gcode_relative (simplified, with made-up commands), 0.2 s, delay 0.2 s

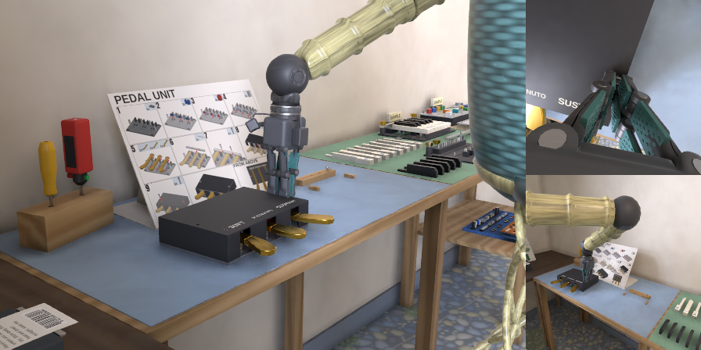R 649 -149 78, 0 7 -100, 7 -100 -7, 8. Camera -124 826 432, 62 -74 -26, -76 -65 0

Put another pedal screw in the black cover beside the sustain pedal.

G91 G1 X0.0 Y0.0 Z0.0 A0.0 B0.0 C0.0 S18.8
